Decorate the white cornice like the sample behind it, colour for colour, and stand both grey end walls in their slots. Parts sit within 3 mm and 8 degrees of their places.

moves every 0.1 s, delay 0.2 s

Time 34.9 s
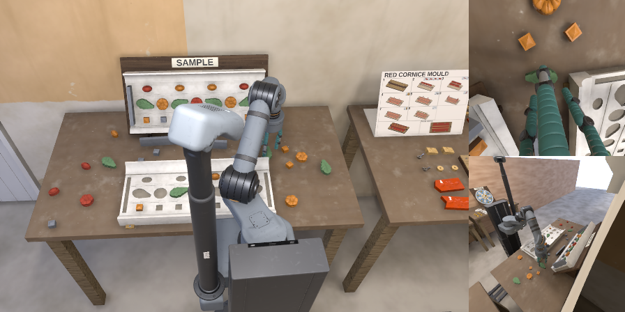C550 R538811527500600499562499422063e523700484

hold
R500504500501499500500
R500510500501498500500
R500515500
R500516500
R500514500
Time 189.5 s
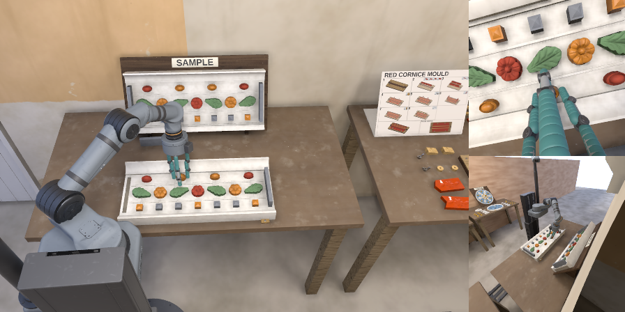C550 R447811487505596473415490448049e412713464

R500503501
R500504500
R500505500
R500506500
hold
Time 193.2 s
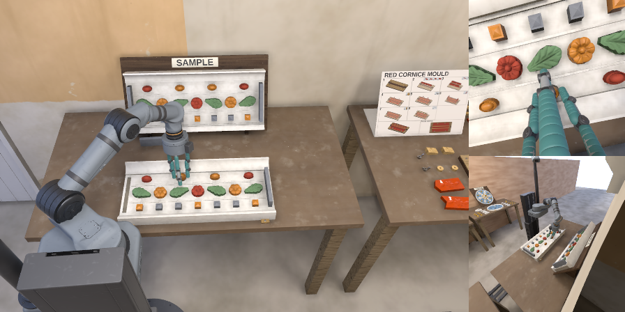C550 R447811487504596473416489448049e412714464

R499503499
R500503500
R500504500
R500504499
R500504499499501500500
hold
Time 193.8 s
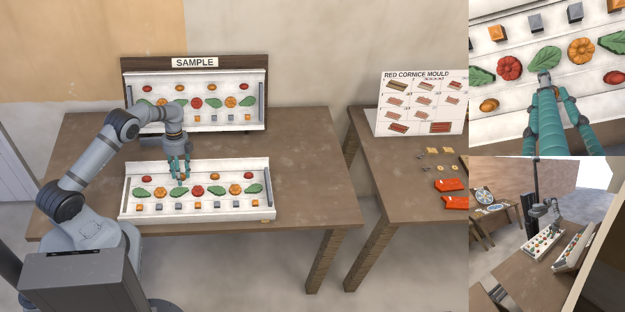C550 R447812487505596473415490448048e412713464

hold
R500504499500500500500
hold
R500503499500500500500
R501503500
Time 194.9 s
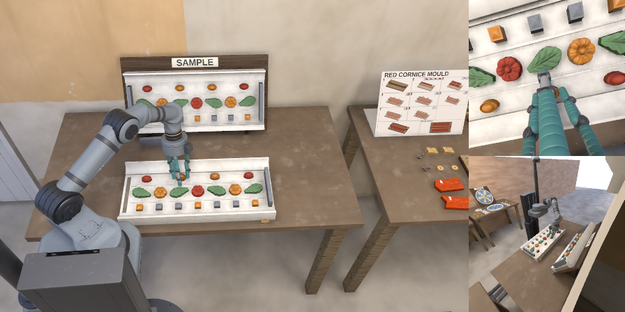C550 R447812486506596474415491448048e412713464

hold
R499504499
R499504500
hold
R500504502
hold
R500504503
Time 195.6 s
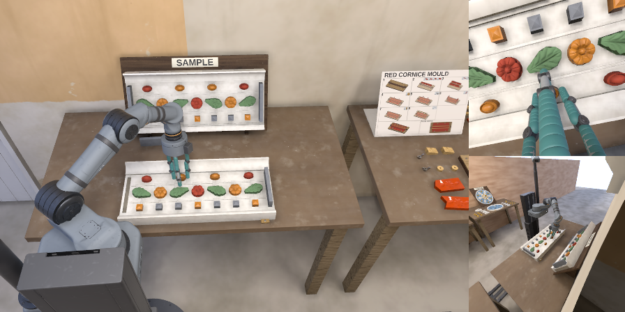C550 R447812486506596474415491448048e412713464

R501504503
R502504503
hold
R503504503
hold
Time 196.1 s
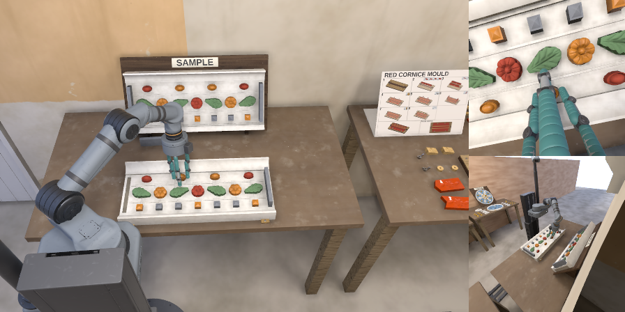C550 R447812486505596473415490449048e412714464

R503504502
R502503501501500500500
R502503499
R501502498500501500500
hold
R501502500
R501502500
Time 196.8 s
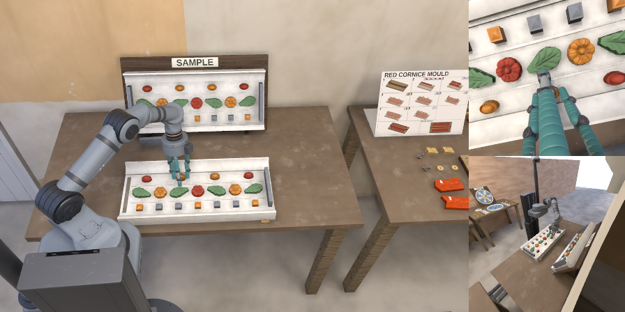C550 R447812486505596474415490449048e412713463

R501502500
R501503500
R500504499
hold
R500505499
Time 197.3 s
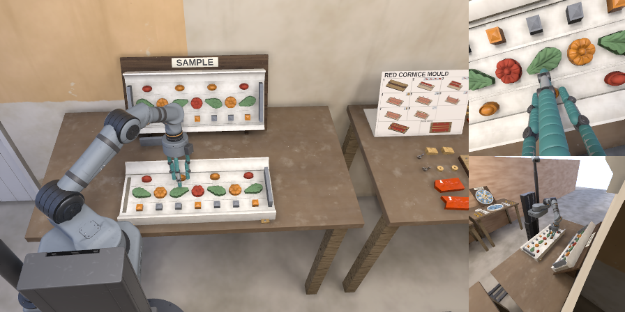C550 R447812486504596473414490449048e412714464

hold
R500504498
R500503498500500501500
hold
R500500500500500500500
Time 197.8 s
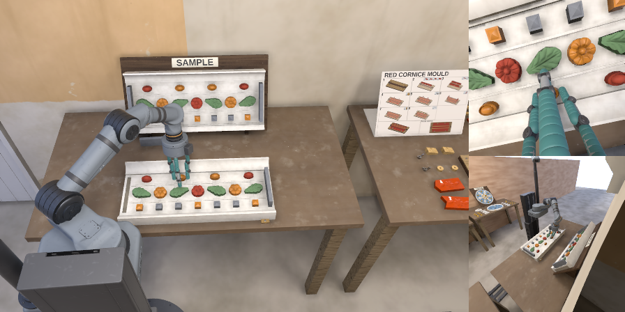C550 R447813486505596474414490449048e412714463

hold
hold
hold
hold
R500500500500500500510
R500500500500500500508
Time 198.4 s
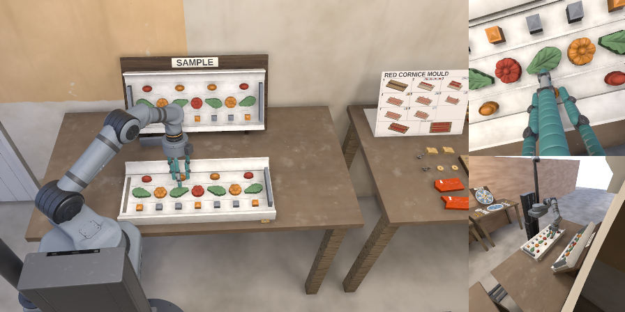C550 R447813486504597474414490449048e412713463

hold
hold
R500499500
R500491500
R498482502
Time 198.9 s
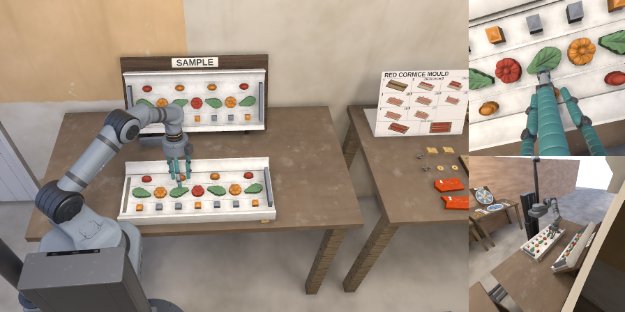C550 R447813486504597474414490449057e412713463

R492473507501497501500
R482471514502494502500
R470476523503491503500
R461485530503488503460
R457492534504487503460
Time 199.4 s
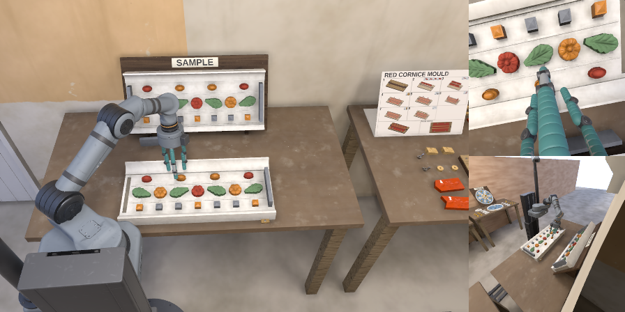C550 R442801490504597477418490444057e409707462

R456497535504488504460
R457499534505488503460
R457500534505487503465
R456500534505487503500
R457501535505487503500
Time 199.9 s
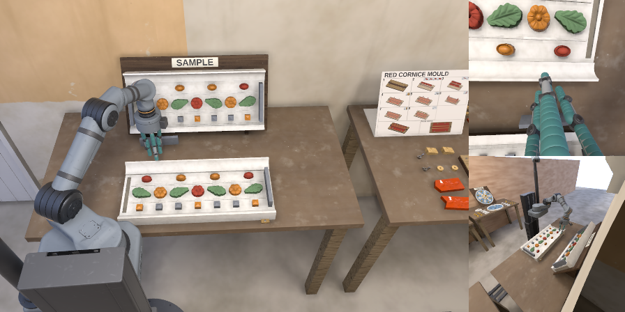C550 R419798509503599485434491425029e396705467

R458501535505487503500e480512512
R459501533505488502500
R463502529506488502500
R471504524506488502500
R482507516505490501500
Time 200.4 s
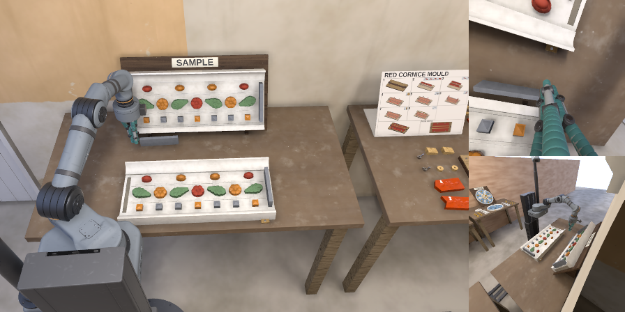C550 R396798527502600494454495411004e385710474

R491508510504493500500
R498503509507496499500
R502501510512499497500
R504511511518500494500
R504522511522500492500
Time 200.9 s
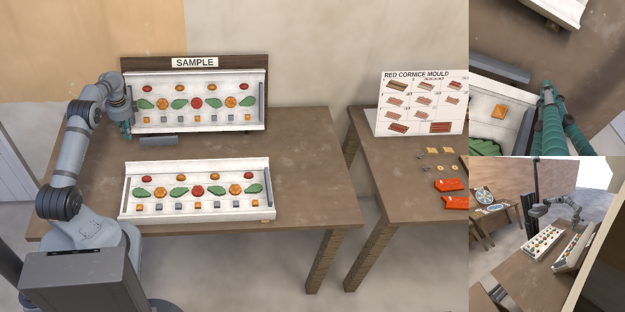C550 R389801535502600505467505406004e380713475

R503526508523500492500
R503524505523500492500
R503518503519501493500
R501511502513500495500
R500506501507500498500
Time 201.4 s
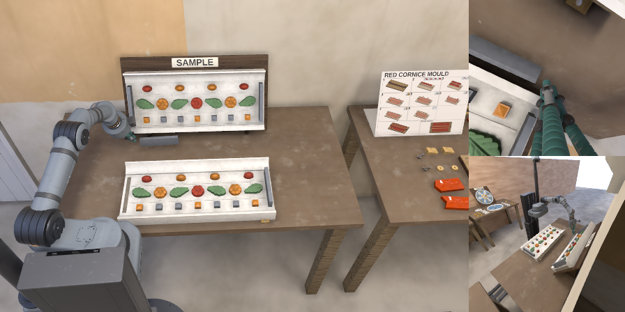C550 R390812539515590542471545415004e373718457

hold
hold
hold
hold
R500501501
R501504502
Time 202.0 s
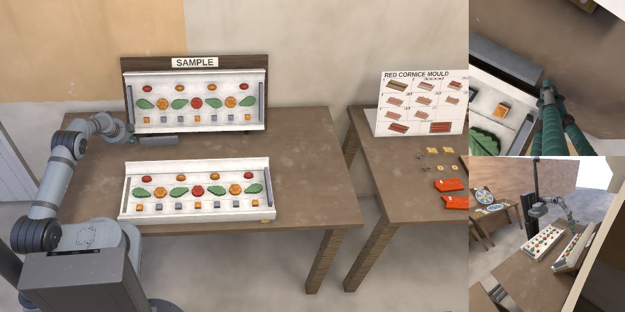C550 R390814539517585550472553420004e371722451

R501508504
R502512507
R502513509
R503512507
R501508505
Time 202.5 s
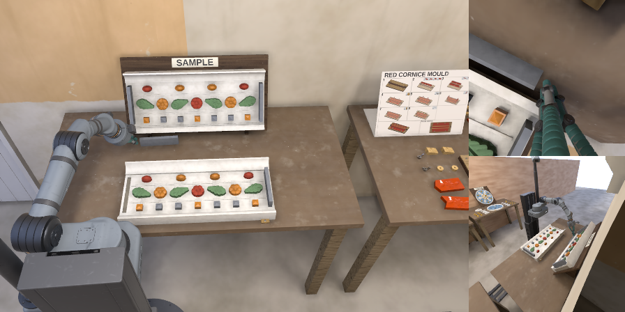C550 R391818542517585550472553420004e372725453

R501505503
R501503502
R502502501
R503500500
R504499498
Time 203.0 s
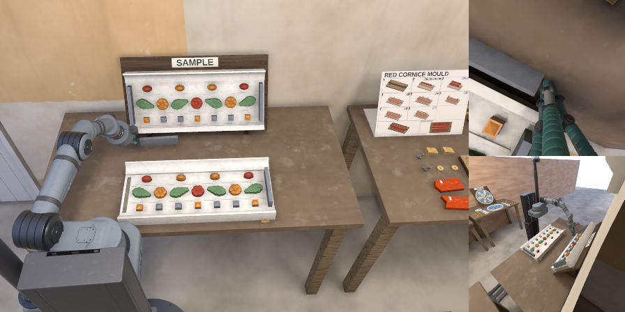C550 R392821544517585550472553420004e372729456

R505500496
R505500495499500500500
R506500494498500500500
R509500492496500501500
R511500491495500502500
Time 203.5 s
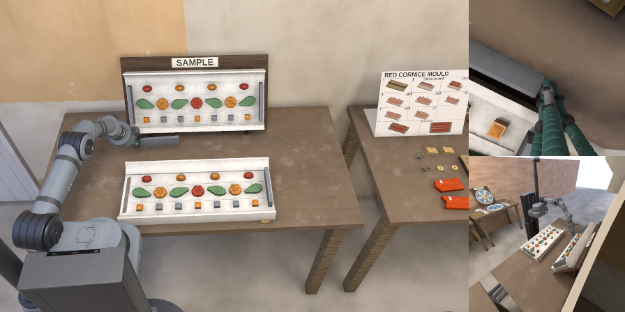C550 R394821542517585549472552419004e373728456

R512500490494500502500
R513501489494500502500
R515500489494500502500e512496505
R516500489493500502500e512498505
R517500490493500502500
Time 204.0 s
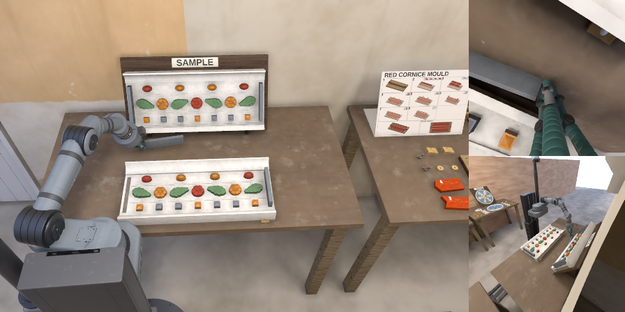C550 R400821537514590541470543415004e378724458

R516501491494500502500
R515501492495500502500
R514501492495500502500
R512500494496500501500
R509500496498500501500
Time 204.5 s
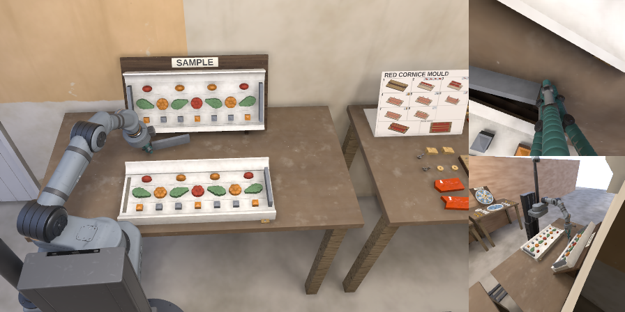C550 R409821532511595530469532411004e384722460

R500496499
R494493501
R493494501
hold
hold
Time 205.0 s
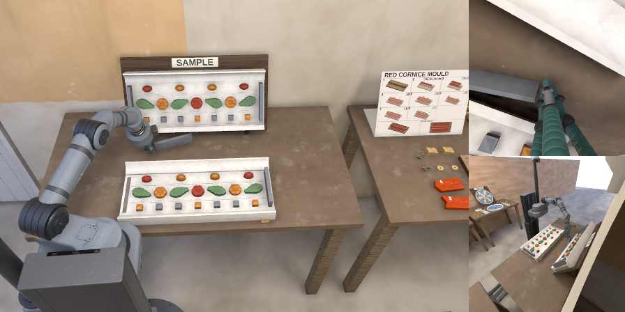C550 R410820531510596528469530410004e387720461

hold
R500493500
R500485501499499500500
R501475501496494499500
R504468502493488498500
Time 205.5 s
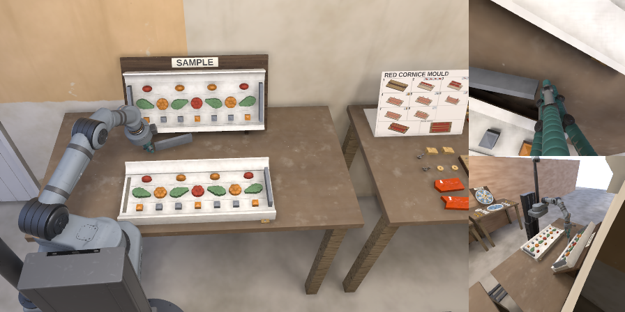C550 R410817531510596528469529410004e386719461

R512469507490480498500
R521475511487473499533
R525488513485470501500
R523501512486471502500
R513509507490476502500
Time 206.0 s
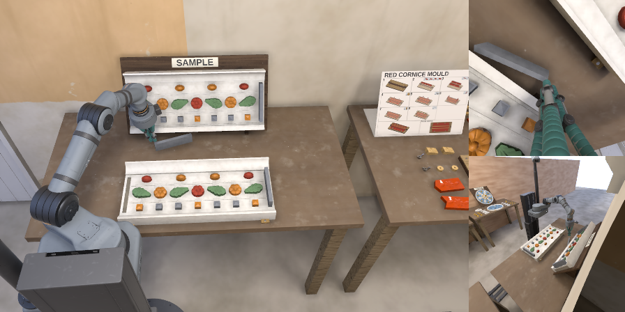C550 R416803534506599513502513401005e391711469

R504510502493482502500
R499507499
R500503499499497501500
hold
hold
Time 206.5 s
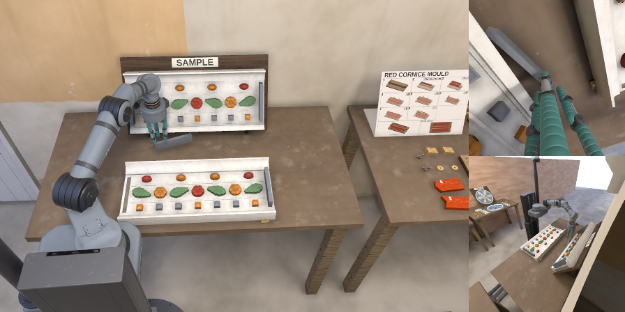C550 R421806536501600499534499406037e402716483

hold
hold
R499500500
R499500500
hold
hold
